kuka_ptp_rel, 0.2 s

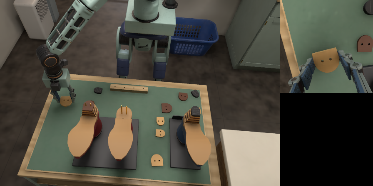R joints 21 57 -25 79 27 50 120, 508 -347 75, 0 0 -100, -12 99 0, 58. Torso joints 413. Base. Camera 1050 5 932, -58 0 -82, -7 100 5

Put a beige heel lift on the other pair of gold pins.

PTP_REL {A1 -1.37, A2 -5.59, A3 0.72, A4 1.40, A5 -3.75, A6 3.21, A7 -7.22}
GRIP(46.7)
